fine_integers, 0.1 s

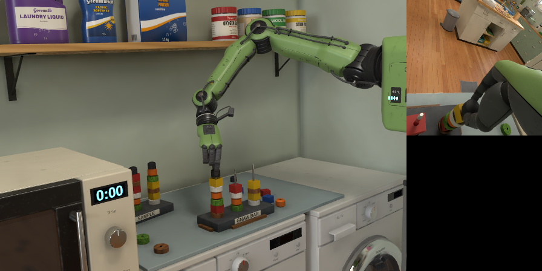R 464 -373 183, 0 0 -100, 43 90 0, 12, tips 15 27 124, 15 63 125, 7 44 63, -10 42 56. Base. Camera 1114 745 508, -47 -86 -17, -87 49 -5
46432,-37341,18295,6942,30633,17,1185,1519,2680,12381,1516,6342,12506,655,4389,6297,-1029,4235,5594,0,0,0

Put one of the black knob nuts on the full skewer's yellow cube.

46403,-37291,18275,6932,30632,43,0,1518,2583,12380,1516,6444,12507,655,4388,6496,-1029,4235,5694,-3,0,4
